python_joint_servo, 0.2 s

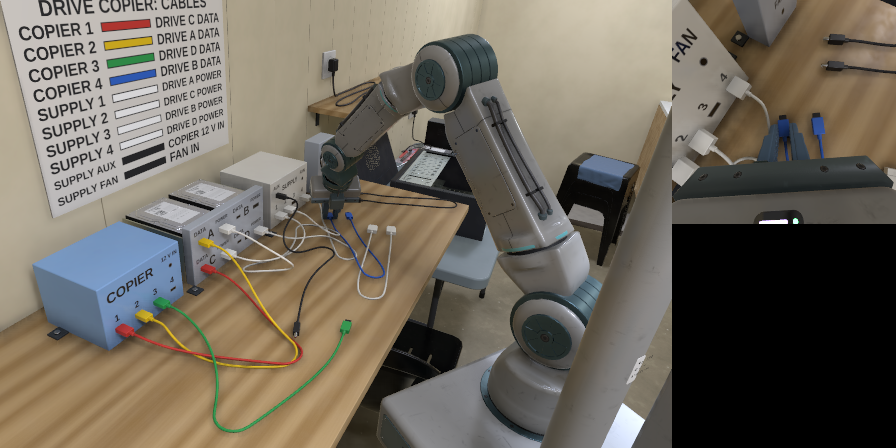R joints -18 34 -12 100 -15 23 41, 672 41 16, 44 -16 -89, -33 -94 0, 15. Torso joints 579. Base. Camera -248 565 548, 76 -45 -47, -48 -88 6
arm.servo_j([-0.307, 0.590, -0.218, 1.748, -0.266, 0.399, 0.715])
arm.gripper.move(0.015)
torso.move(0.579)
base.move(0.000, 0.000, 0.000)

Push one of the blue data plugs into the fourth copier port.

arm.servo_j([-0.262, 0.552, -0.190, 1.761, -0.263, 0.410, 0.661])
arm.gripper.move(0.000)
